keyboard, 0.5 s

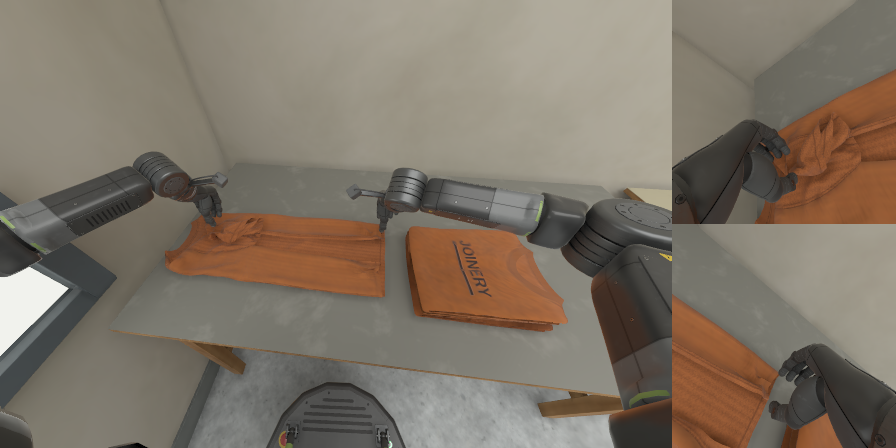R 132 469 452, 0 100 0, 11 0 99, 39, tips 15 20 124, 21 74 125, 4 74 125, -13 73 121, -27 76 109. L -358 469 465, -3 99 -12, 13 -12 -98, 30, tips 15 -26 124, 21 -69 125, 4 -72 125, -13 -72 122, -28 -74 109. Base. Head 2 44. Camera 576, 0 73 69, 100 0 0

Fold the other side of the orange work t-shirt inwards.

R> x1 L> d44 f15 w31 i2 q17 j4 z4
